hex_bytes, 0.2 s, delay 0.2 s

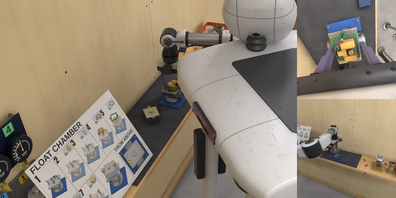R 12 922 1387, 0 100 -1, 88 0 -47, 63. Base. Camera 1004, -6 58 81, 100 10 0

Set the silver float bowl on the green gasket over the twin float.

7F27FF747800800800612800800800
